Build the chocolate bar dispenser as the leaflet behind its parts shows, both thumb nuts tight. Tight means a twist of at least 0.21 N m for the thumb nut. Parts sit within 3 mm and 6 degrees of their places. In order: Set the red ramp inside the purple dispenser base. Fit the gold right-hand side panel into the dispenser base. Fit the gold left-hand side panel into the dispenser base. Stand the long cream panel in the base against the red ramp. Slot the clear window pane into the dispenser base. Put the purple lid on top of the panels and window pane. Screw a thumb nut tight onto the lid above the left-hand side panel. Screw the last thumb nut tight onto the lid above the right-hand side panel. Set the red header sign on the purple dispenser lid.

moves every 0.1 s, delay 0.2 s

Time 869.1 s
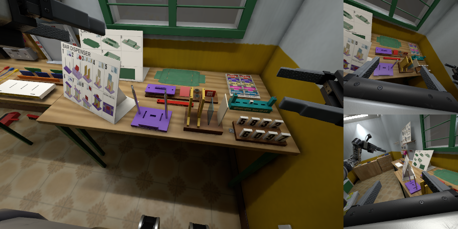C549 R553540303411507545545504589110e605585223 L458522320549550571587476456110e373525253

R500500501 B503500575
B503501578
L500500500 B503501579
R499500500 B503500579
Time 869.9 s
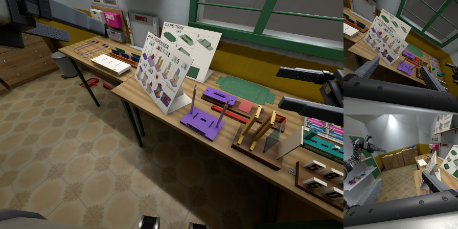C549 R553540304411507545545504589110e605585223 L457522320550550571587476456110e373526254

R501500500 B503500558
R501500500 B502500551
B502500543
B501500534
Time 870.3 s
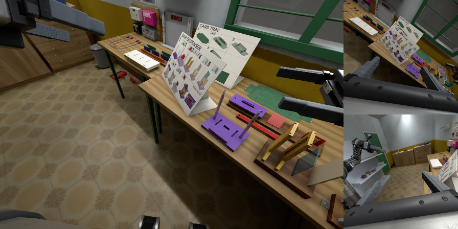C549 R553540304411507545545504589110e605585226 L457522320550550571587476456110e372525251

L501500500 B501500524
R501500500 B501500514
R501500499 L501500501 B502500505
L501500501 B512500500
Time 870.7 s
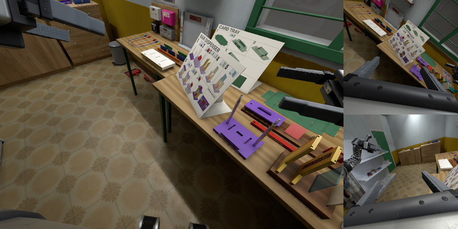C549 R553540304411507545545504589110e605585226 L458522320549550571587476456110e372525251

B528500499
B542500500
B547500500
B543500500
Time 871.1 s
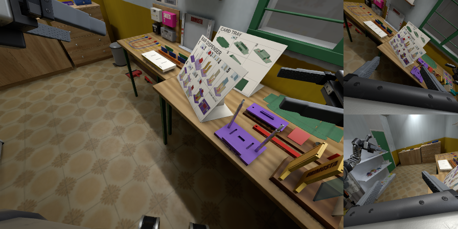C549 R554540303411507545546504589110e605586226 L458522320549550571587476456110e372524250

B530500500
B513500500
B501500495
B498500484
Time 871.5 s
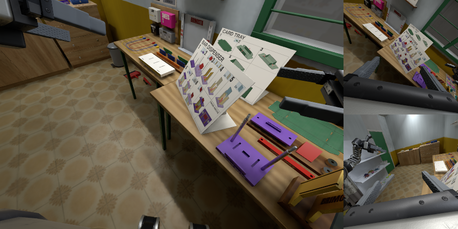C549 R554540303411507545545505589110e605585225 L458523320549550571587476456110e372524249

B499500471
B500500459
R501500500 L501500500 B500500449
B500500440
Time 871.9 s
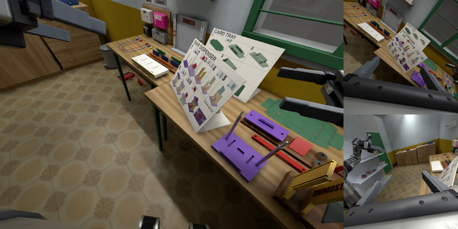C549 R554540303411507545546504589110e605585228 L458522320549550571587476456110e371524248

R501500500 L501500500 B500500433
B500500428
B501500425
R500500499 L500500500 B501500425
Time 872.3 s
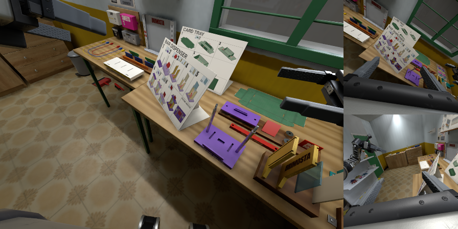C549 R554540303411507545546504589110e605585226 L458522320549550571587476456110e372523250

B500500427
B499500430
B500500435
B500500443
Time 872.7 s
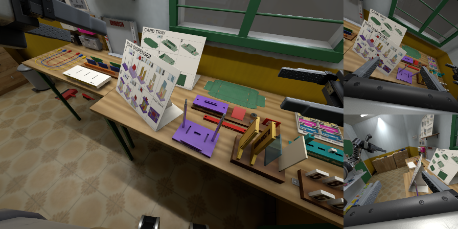C549 R554540303411507545546504589110e605585226 L458522320549550571587476456110e372523250

B500500453
B500500463
R499500500 B500500475
R499500501 L499500500 B500500488
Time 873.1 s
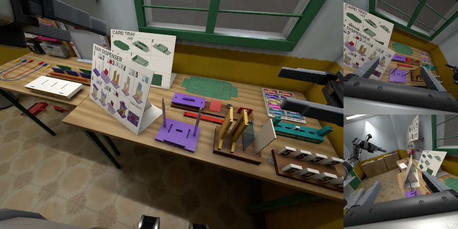C549 R554540303411507545546504589110e605586226 L458522320549550571587476456110e372523250

R499500501
hold
hold
hold
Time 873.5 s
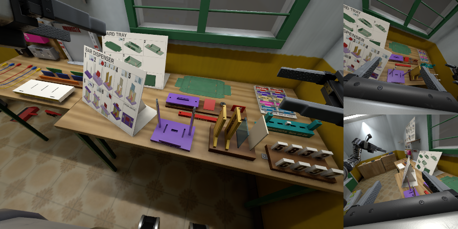C549 R554540303411507545546504589110e605586226 L458522320549550571587476456110e372524250

R500505508497503499500 L490500497
R499510517494506497500 L479500493
R498517524491509495500 L471500490
R499523528488512494468 L465500488
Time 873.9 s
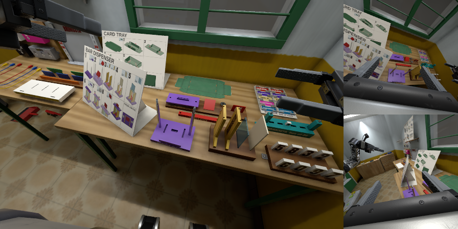C549 R553541306413509548548507587110e606585226 L455522319549550571587476456110e372529252

R499526530488513494500 L462501487
R499527531488513494500 L462501487
R499528531488513494500 L469501489
R500528530488513494500 L477501492
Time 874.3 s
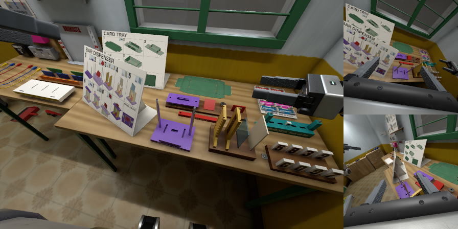C549 R553553320425528560565516574078e612578230 L438522313550549571587476456110e380559259

R500528530487513494500e498498525 L487501495
R500528530487513494500
R499529529488512494500
R500529528488512494500
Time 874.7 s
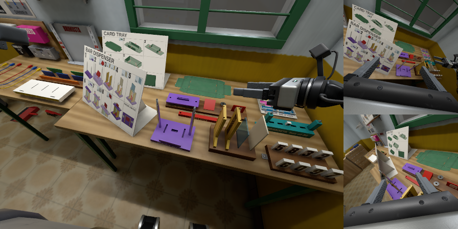C549 R552565333441546566580522556078e612577241 L432523310550550571587476456110e382563259

R500528528488513494500
R500528529488513494500
R500528528488512494500
R500528527488512494500
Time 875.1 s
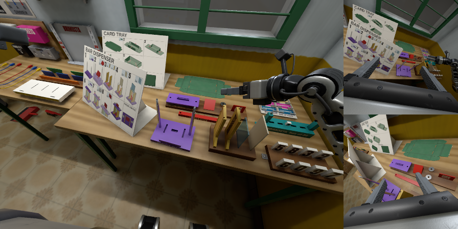C549 R552578346458563565590523536078e605578254 L432523310549550571587476456110e381562259

R499528527488512493500
R499528527487513493500
R500529527488513494500
R500529527488512494500
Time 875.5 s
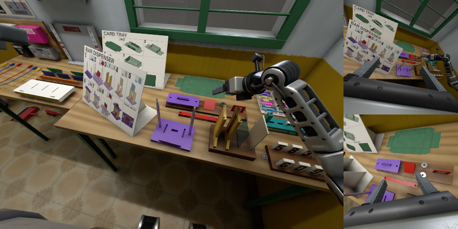C549 R552591358477578558597519514078e595577268 L432523310549550571587476457110e381562259

R500528526488512494500
R499528526488512494500
R498528525489512495500e469480530
R498527524489511495500e469473529
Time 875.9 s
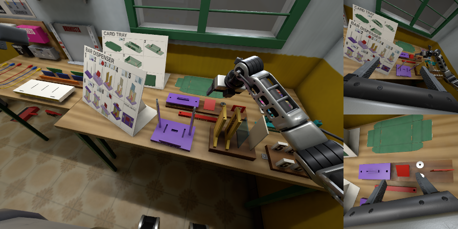C549 R552604370494589544599510493078e582572281 L432523310549550571587476457110e381562259

R500524520491510495500e468472526
R500520516493508496500e466475521
R500513509496504498500e476484512
R500505503
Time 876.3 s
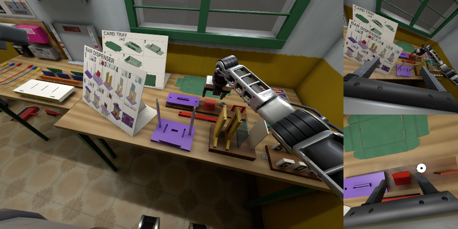C549 R551614379507595531597500477078e567560293 L432523310549550571587476457110e381562259

hold
hold
hold
R500512500
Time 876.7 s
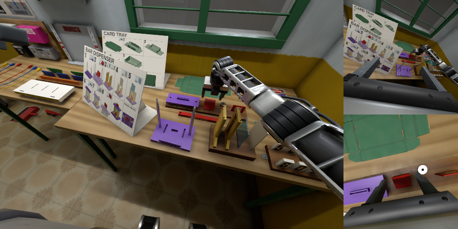C549 R551615380508595530597500476078e565559294 L432523310549550571587476456110e381563259

R501523500
R500527500
R500523501
R500513500
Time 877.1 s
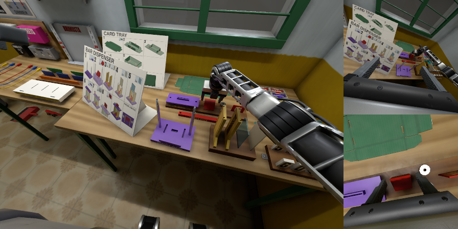C549 R551622380508595530597500476078e563560293 L432523310549550571587476456110e381563259

hold
hold
hold
R500500500500500500460
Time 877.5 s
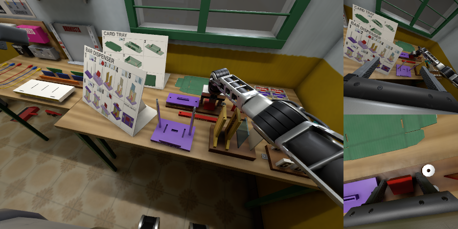C549 R551627380508595530597500476078e560560294 L432523310549550571587476456110e381563259

R500500500500500500460
R500500500500500500460
R500500500500500500490
R500500500500500500490
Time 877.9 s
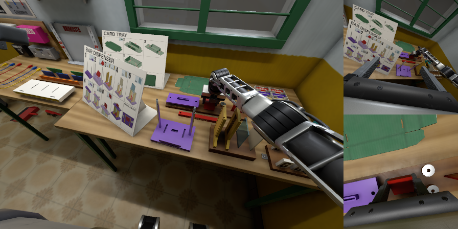C549 R551627380507595530597500476055e560560294 L432523310549550571587476456110e381563259

R500500500500500500490
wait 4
R499489500
R496477498
R488469490500501500500e524503496
R479467482
R472469475
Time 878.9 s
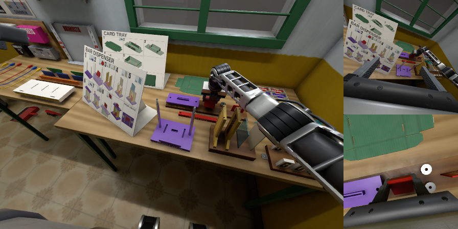C549 R549618378508595530597500476055e566560293 L432523310549550571587476456110e381563259

R468472472499501500500
R466475471499502500500
R465476471
R465477471500501501500e498496503
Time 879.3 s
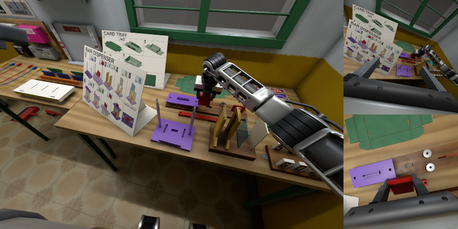C549 R538607368508595530597500475055e571562291 L432523310549550571587476456110e381562259

R464477471e499487507
R464478471499501500500e496483509
R464482470499502500500e491486508
R466493472e488493505
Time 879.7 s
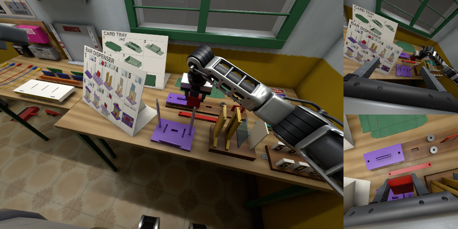C549 R521595354509595530596500473055e570559293 L432523310549550571587476456110e381562259

R470507475e489497503
R476525480499501500500e490506499
R483538486
R489546491
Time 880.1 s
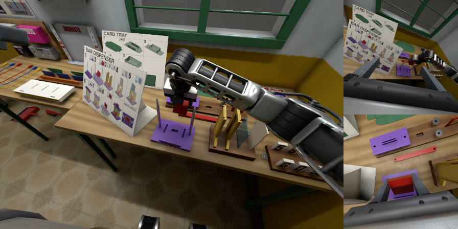C549 R509596344509595530596500471055e567557294 L432523310549550571587476456110e381563259

R493547495
R497540497
R499529499
R500515500
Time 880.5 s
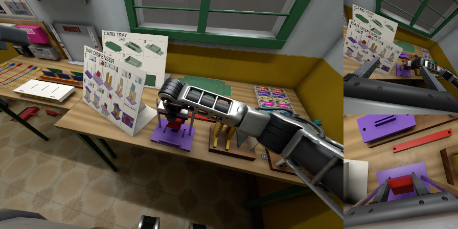C549 R504616340510595529596499471055e563565291 L432523310549550571587476456110e381563259

R500505500
hold
hold
hold
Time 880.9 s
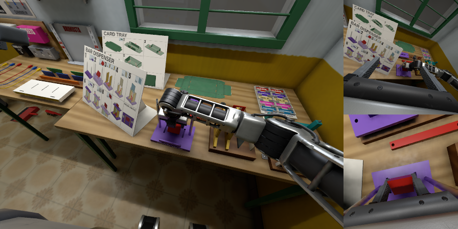C549 R504622340509595529596500471055e563568289 L432523310549550571587476456110e381563259

hold
R500501501
R499503501
R499504500
R500504500501500500500
R501505500
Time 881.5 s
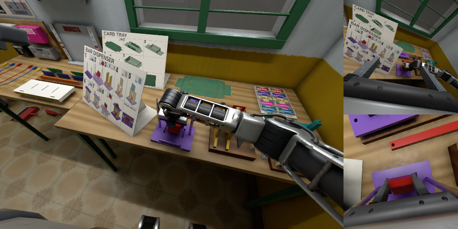C549 R504623340509595529596500471055e562568289 L432523310549550571587476456110e381563259

R500505499
R500505500
R500504500
R500504500
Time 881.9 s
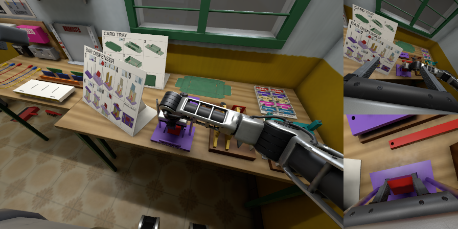C549 R504625340509595530596500471055e562569289 L432523310549550571587476456110e381563259

R500503500
R500502500
hold
hold
R500500500
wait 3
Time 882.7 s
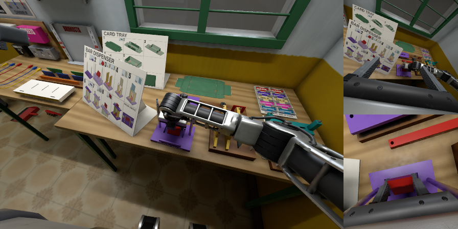C549 R504626340509595530596500471055e562569288 L432523310549550571587476456110e382563259

R500500500500500500511
hold
hold
hold
hold
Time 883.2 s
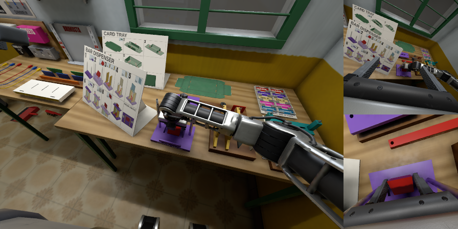C549 R504626340509595530596500471066e562569288 L432523310549550571587476456110e381563259

hold
R500488500
R500474500
R500461500
R501452500
R503448499
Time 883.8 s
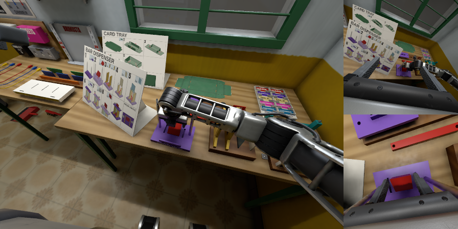C549 R504616340509595530596500471066e563566290 L432523310549550571587476456110e381563259

R505448499500500500500
R507449498501500500500e510468511
R510450496502500499466e516456512
R516452494504500498500e523452508
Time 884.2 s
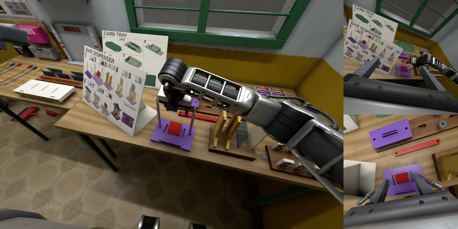C549 R506593339509595531596501471066e567555295 L432523310549550571587476456110e382563259

R523457492505499498500e528454502
R531470489506499498500e533469495
R537485487507499498500
R542501485508498498500
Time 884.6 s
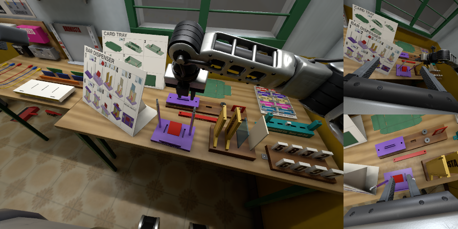C549 R516574336511592539596500472032e579536296 L432523310549550571587476456110e382563259

R544512484509498497500
R545518483510498497500
R543518484509498497500
R535517487507499498500
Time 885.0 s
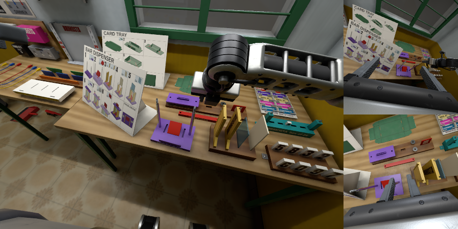C549 R535577329513585552597501475032e598538286 L432522310549550571587476456110e381562259

R524515491505500498500
R512509496
R503503499
R500501500500500500500
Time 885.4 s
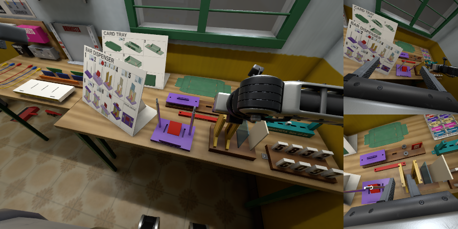C549 R546583325514580558597500476032e608541277 L432522310549550571587476456110e381562259

hold
hold
hold
R499511500
R500523500500499500500
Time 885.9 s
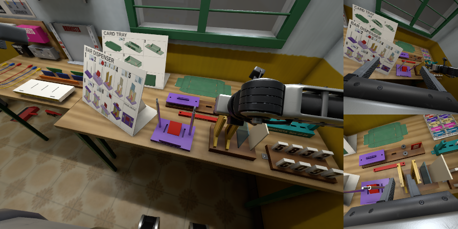C549 R546584325514580559597500476032e609542276 L432522310549550571587476456110e381562259

R500527500e500509497
R500523500
R499513500
R500505500
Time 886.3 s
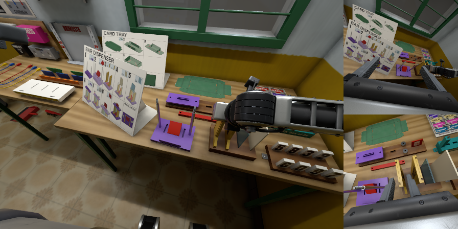C549 R546593325514580559597500477032e609546275 L432523310549550571587476456110e381563259

hold
hold
R500499500500500500468
hold
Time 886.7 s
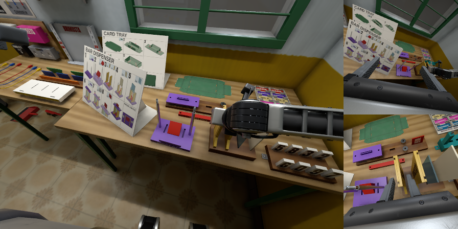C549 R546596325514580559597500477032e609547275 L432523310549550571587476456110e381563259

hold
hold
R500500500
hold
hold
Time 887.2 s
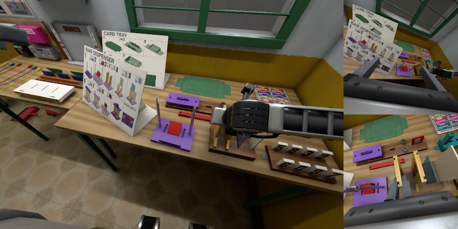C549 R546595325514580559597500477010e609547275 L432523310549550571587476456110e381563259

R500487500
R498472500
R493459501500501500500
R487452502
R481450503e484475520
